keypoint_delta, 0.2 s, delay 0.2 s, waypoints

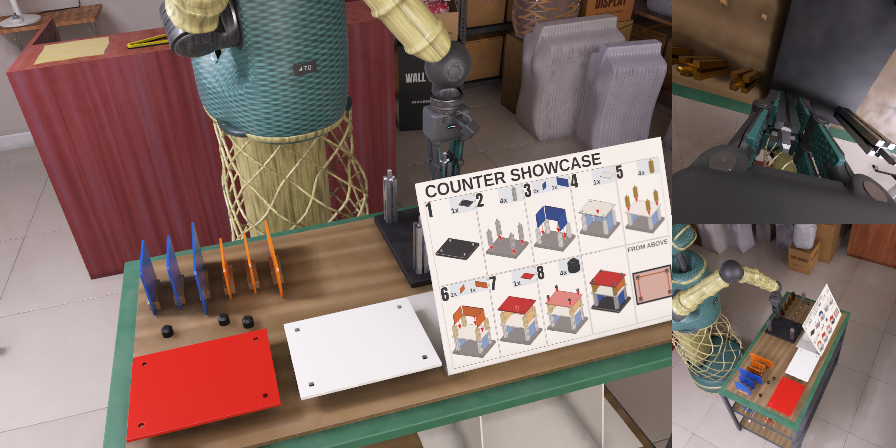R 183 594 1045, 0 100 0, -97 0 -24, 22. Camera 1491, -4 56 83, 100 8 0

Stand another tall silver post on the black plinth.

R501509499488501500507500504
